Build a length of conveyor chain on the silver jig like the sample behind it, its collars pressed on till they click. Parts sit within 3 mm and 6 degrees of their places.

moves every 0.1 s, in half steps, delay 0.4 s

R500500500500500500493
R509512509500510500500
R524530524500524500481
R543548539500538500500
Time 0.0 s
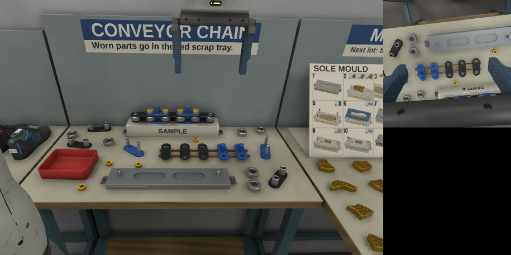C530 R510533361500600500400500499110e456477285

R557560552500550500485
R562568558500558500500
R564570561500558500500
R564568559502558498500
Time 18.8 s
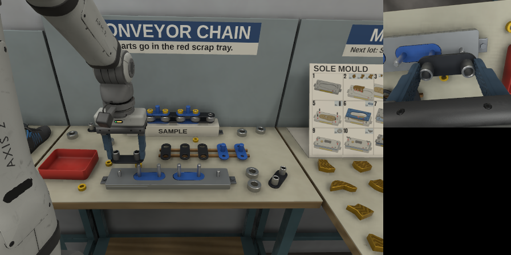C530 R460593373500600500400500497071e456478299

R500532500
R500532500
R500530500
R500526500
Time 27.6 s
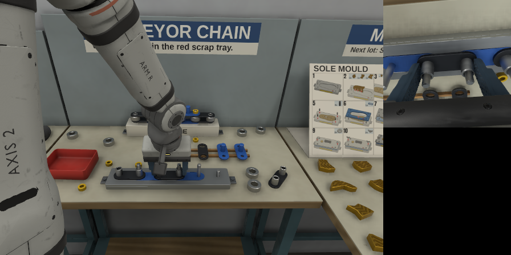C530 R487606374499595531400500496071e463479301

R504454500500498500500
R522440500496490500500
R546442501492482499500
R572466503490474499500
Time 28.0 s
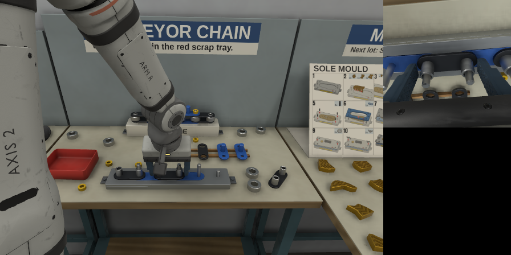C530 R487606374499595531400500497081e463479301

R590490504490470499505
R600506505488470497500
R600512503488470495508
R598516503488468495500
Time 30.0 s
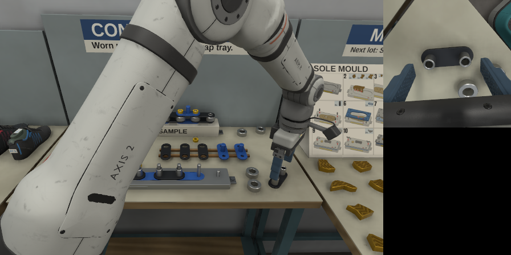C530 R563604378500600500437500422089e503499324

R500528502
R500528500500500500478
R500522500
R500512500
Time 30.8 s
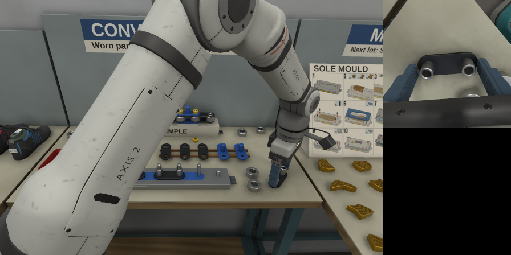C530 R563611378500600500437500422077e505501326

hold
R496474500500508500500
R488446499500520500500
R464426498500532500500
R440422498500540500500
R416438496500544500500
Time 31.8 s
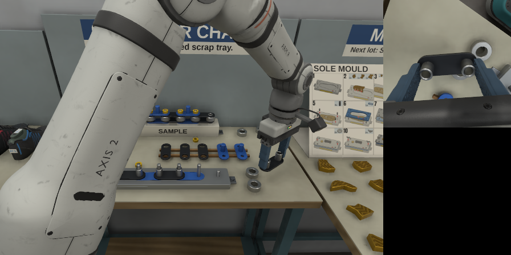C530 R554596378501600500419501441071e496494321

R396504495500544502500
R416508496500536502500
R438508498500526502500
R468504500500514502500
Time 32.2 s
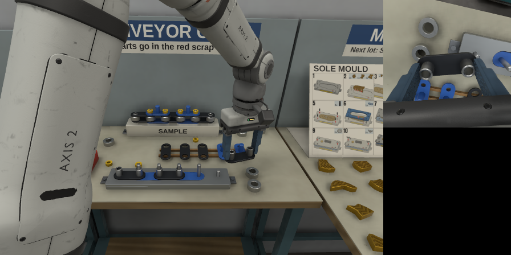C530 R533592376501600500405501468071e482486315

R490502499
hold
hold
R500512500
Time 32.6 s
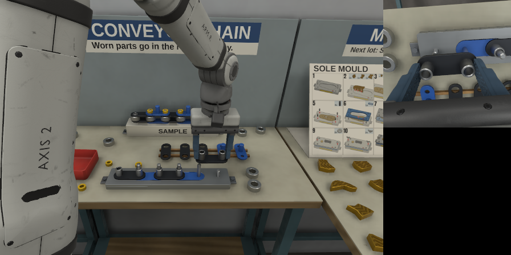C530 R515593375500600500400500495071e473483310

R500526500
R500532500
R500532500
R500532500
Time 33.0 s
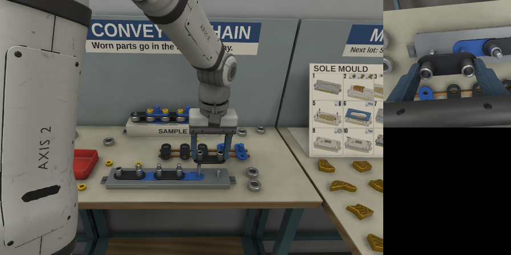C530 R514594375500600500400500497071e473482310

R500532500
R500530500
R500528498
R500514500
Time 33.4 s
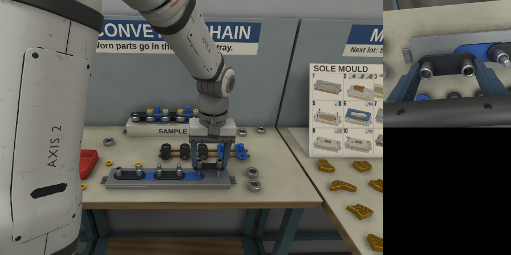C530 R514601375500600500400500497071e475484314

R500502500
hold
hold
R500500500500500500510
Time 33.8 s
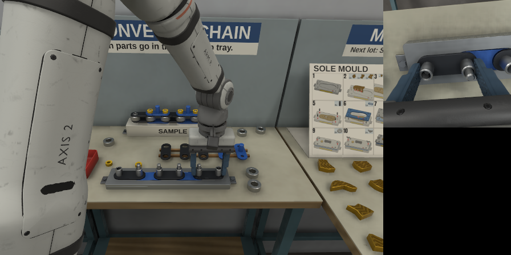C530 R514607375500600500400500497071e477486317

hold
hold
hold
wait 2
R500486500
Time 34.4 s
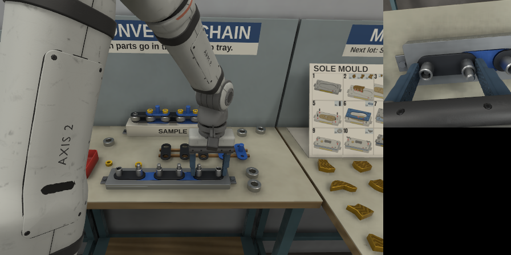C530 R514607375500600500400500497079e477486317

R502462500
R514440497500500498487
R537430491
R563448486500500500474
R583490482
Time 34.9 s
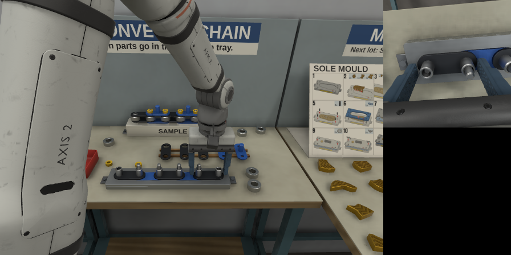C530 R514605375500600500400500497081e477485317

R592528480
R587550482
R573550483
R555542488
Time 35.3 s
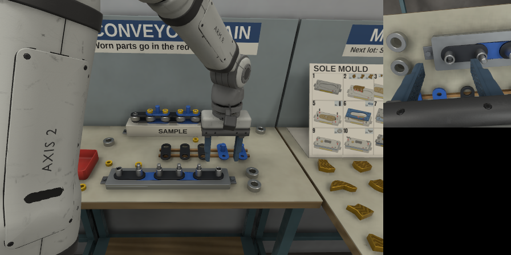C530 R523593373500600500400500496058e476483311

R535528492
R514512497
hold
hold
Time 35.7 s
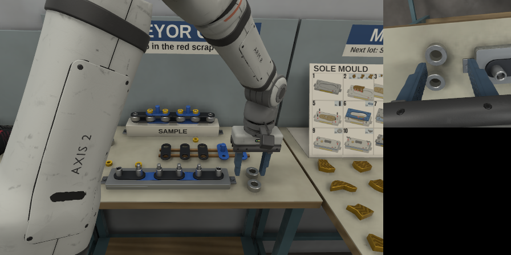C530 R541603370500600500400500496054e487488316

hold
R500512500
R498524500500502500500
R498530500
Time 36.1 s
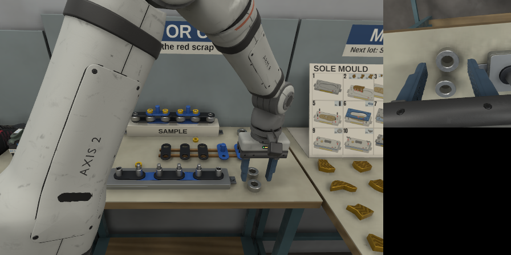C530 R544605369500600500400500496054e491490317

R500528500500500500478
R500520500
R500512500
hold
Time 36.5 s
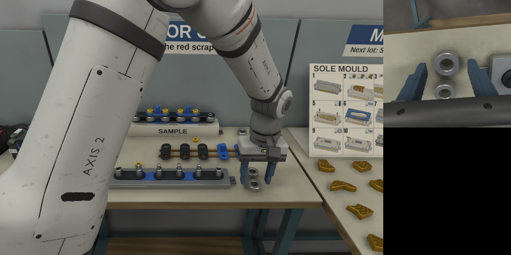C530 R544608369500600500400500497054e492491318

hold
R500500500
hold
hold
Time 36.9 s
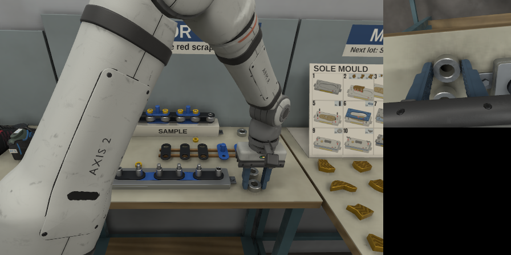C530 R544613369500600500400500497036e494492320

hold
R498472500
R490444501
R468424504
R443420510
R419436514
R403462515
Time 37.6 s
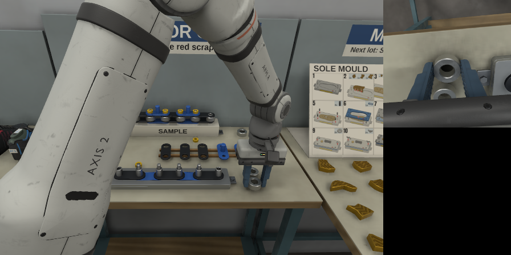C530 R544609369500600500400500497036e493492319

R394486519
R396498519
R415506514
R437510510
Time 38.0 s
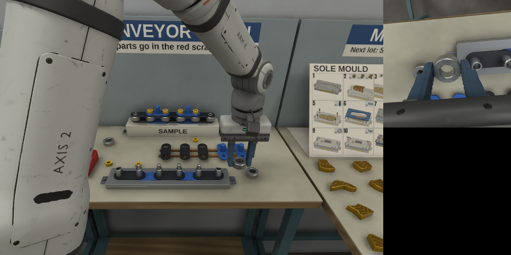C530 R529594371501600500400501497036e481485313

R467508508
hold
R500500500
hold
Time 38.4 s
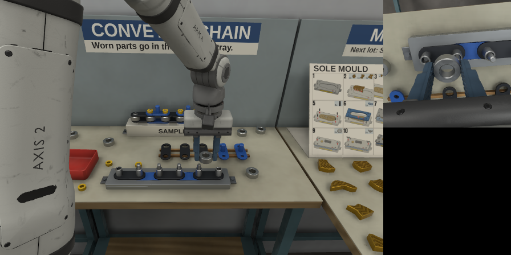C530 R509594374501600500400501497036e471482309

R500502500
R502516500
R502532498
R500538498
R500538500
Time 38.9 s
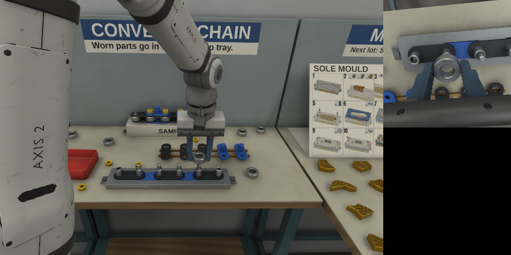C530 R507595375500600500400500497036e470482309

R500536500
R500532500
R500518500
R500506500
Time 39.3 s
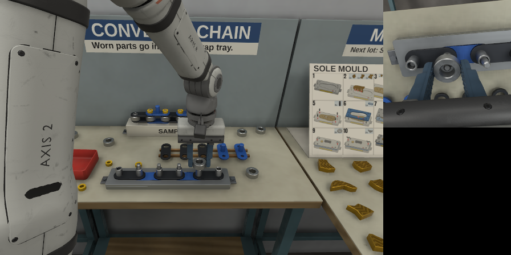C530 R507601375500600500400500497036e472483312

hold
hold
R500502500500500500511
hold
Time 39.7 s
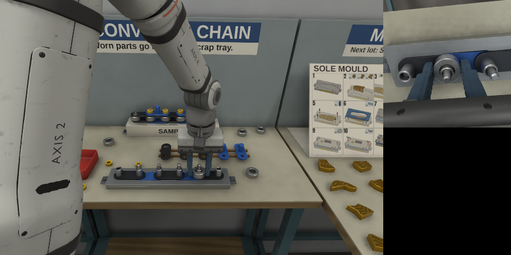C530 R507607375500600500400500497036e474484316

hold
hold
R500498498
hold
R500488500
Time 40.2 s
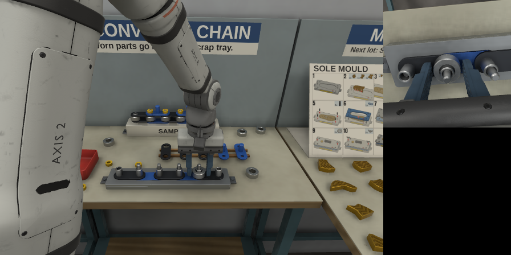C530 R507607375500600500400500497045e474485316

R502466500
R514446503
R534434506
R557448510500500500507
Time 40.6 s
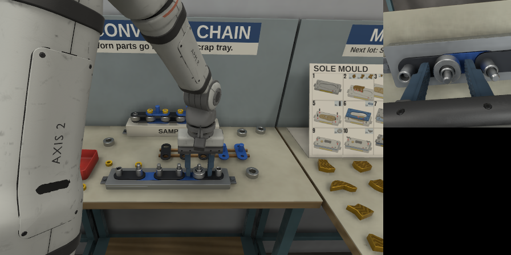C530 R507607375500600500400500497047e474485316

R579476513
R591506516
R591524516
R585534514
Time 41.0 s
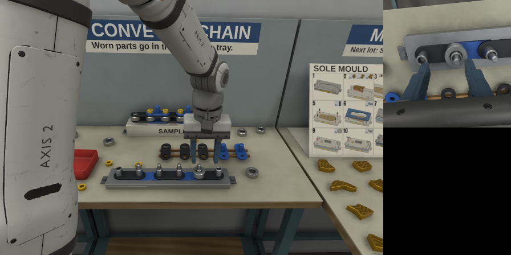C530 R510597376500600500400500497047e472483312

R583540514
R571540513
R553532510
R532518504
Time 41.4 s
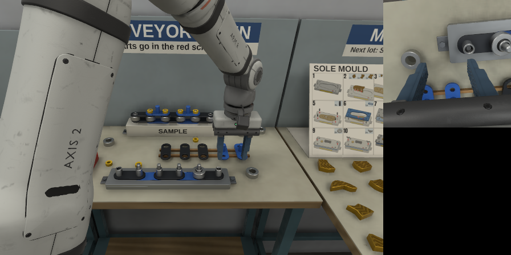C530 R531597379500600500400500497054e481487317

R514506501
R502502500
hold
hold
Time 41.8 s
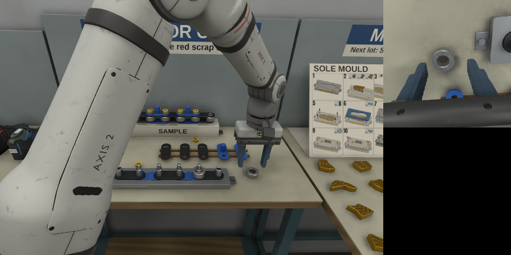C530 R544604382500600500400500497054e493494324

R498510500
R496522500
R498530500
R500530500500500500478
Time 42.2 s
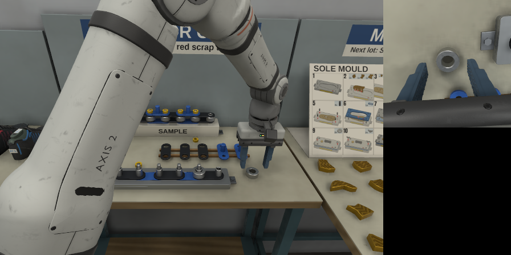C530 R546605382500600500400500497054e494495325

R500522500
R500512500
hold
hold
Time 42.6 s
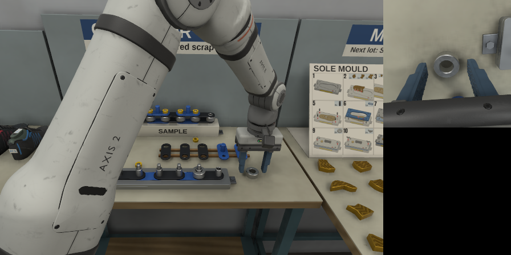C530 R545610382500600500400500497054e495496326

hold
hold
hold
R498472500
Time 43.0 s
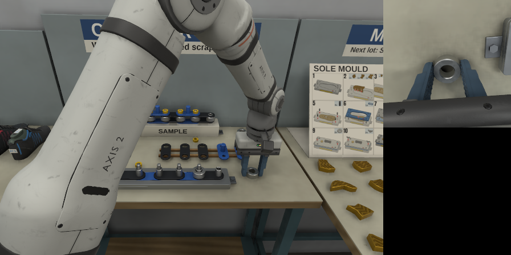C530 R545613382500600500400500497036e496497327

R490442497
R466424492
R441426484
R417452478
R405480475
R417502480
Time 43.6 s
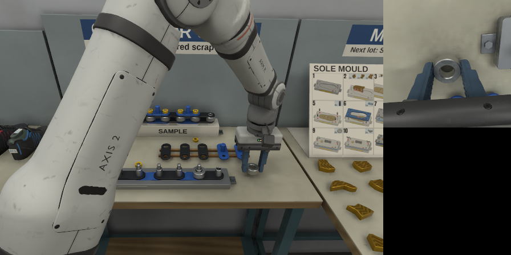C530 R544607382500600500400500497036e493495325

R441510484
R470508492
R490502497
hold
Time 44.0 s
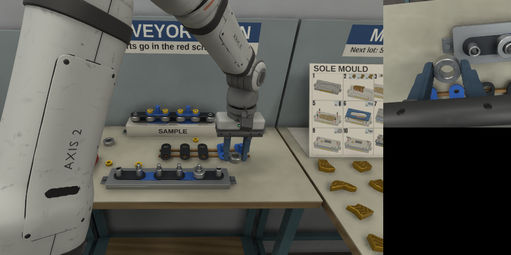C530 R528596377501600500400501497036e481486316

hold
R500512500
R502526502
R502532502
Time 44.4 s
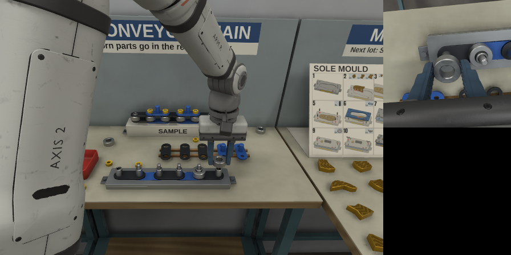C530 R520598375500600500400500497036e477484314

R500530500
R500526500
R500524500
R500514500
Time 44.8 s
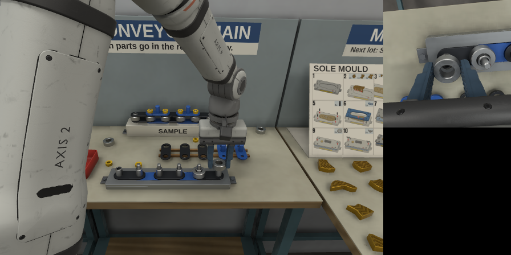C530 R520602375500600500400500497036e478485315

R500504498
hold
hold
R500500500500500500510
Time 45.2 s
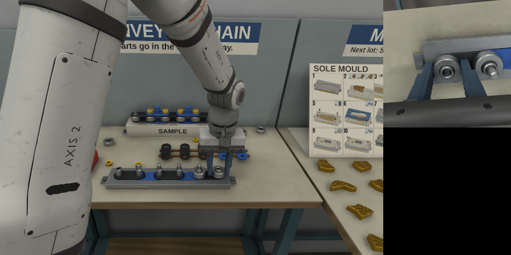C530 R520607375500600500400500497036e480487318

R500500500500500500508
hold
hold
R500496502
R503474508
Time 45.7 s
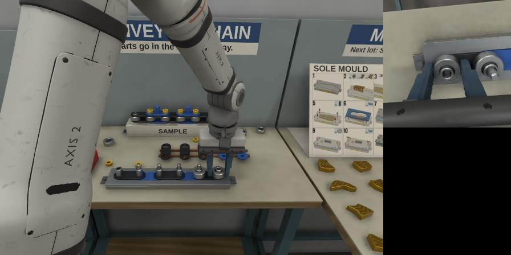C530 R520607375500600500400500497036e480487318

R509452519502500500500
R523450550504500500500
R537466581504500500507
R545486599504500500500
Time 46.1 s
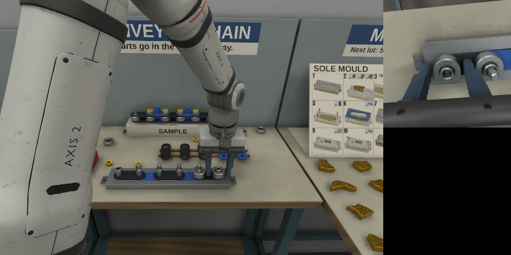C530 R520607375500600500400500497044e480487318

R547500601506500500509
R547508601506500500500
R547514601506500500500
R547518601
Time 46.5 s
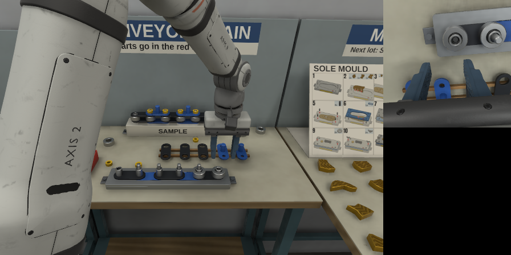C530 R525598386500600502400500497045e481488321

R547518599506500498500
R547520599506500498500
R544520595506500498500
R537518581
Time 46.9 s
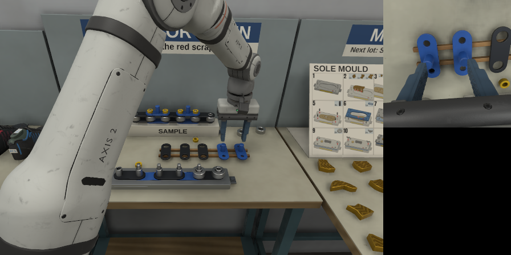C530 R535599408499600505400499497054e490499335

R526512558504500500500
R514504529
R505500508
hold
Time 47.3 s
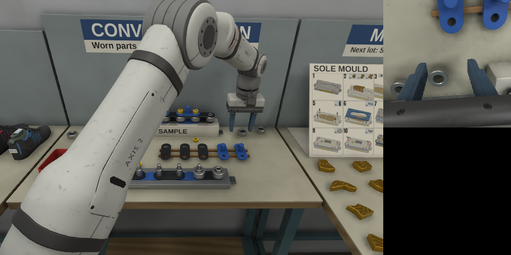C530 R544603427500600508400500497054e498516350

R500500500
R500502500
R498512502502500498500
R498522502
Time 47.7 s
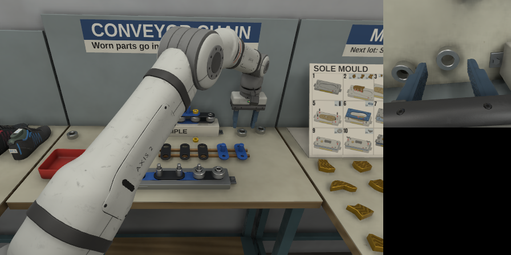C530 R548605438499600510400500497054e501524355

R498530500
R500530500500500500478
R500522500
R500512500
